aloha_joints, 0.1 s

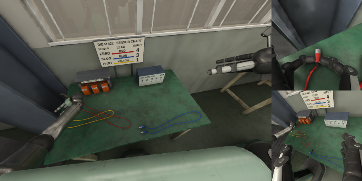R joints 58 129 -41 132 -30 46 -153, 389 -359 496, 54 58 -62, 52 -80 -30, 126, tips 0 -75 145, 23 74 147, 0 74 147, -23 74 147. L joints 26 33 -37 62 32 -73 149, 611 566 6, 21 75 -63, 92 -37 -13, 8, tips 0 15 128, 23 -103 129, 0 -10 131, -23 -103 129. Torso joints 767. Base. Camera 128 -9 719, 63 -6 -77, -9 -100 0
[0.458, 0.579, -0.652, 1.083, 0.561, -1.279, 2.599, 0.06, 0.000, 0.015, 0.128, 0.023, -0.103, 0.129, 0.000, -0.010, 0.131, -0.023, -0.103, 0.129, 1.017, 2.246, -0.721, 2.295, -0.515, 0.796, -2.665, 1.00, 0.000, -0.075, 0.145, 0.023, 0.074, 0.147, 0.000, 0.074, 0.147, -0.023, 0.074, 0.147, 0.767, 0.000, 0.000, 0.000]

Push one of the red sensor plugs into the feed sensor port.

[0.453, 0.598, -0.654, 1.127, 0.574, -1.308, 2.584, 0.00, 0.000, -0.003, 0.116, 0.023, -0.103, 0.128, 0.000, 0.019, 0.106, -0.023, -0.103, 0.129, 1.020, 2.249, -0.723, 2.296, -0.515, 0.798, -2.666, 1.00, 0.000, -0.075, 0.145, 0.023, 0.074, 0.147, 0.000, 0.074, 0.147, -0.023, 0.074, 0.147, 0.767, 0.000, 0.000, 0.000]
